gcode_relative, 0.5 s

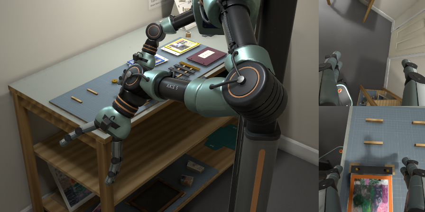R 322 -333 60, 33 43 -84, 83 -55 5, 126, tips 0 -73 145, 12 72 147, -12 72 147. L 379 409 282, 55 31 -77, 80 -44 40, 126, tips 0 75 145, 12 -74 147, -12 -74 147. Base. Camera 186 1311 1008, 2 -85 -53, -100 -3 1

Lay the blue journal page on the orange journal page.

T1 G91 G1 X-4.7 Y-52.7 Z24.2 A-21.0 B-1.6 C-5.9 S126.1
